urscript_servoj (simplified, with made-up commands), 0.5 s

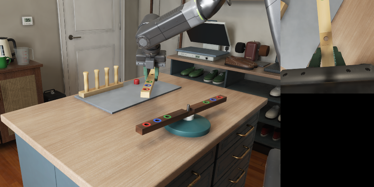R joints 2 40 78 -27 56 -97, 630 -151 127, 15 -39 -91, -94 -34 0, 29. Torso joints 487. Base. Camera 205 718 397, 45 -83 -33, -87 -49 3
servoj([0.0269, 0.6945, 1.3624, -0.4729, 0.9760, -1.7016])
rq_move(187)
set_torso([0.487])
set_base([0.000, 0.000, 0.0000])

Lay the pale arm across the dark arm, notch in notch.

servoj([-0.0286, 0.4523, 1.7642, -0.4827, 0.7159, -1.9228])
rq_move(254)
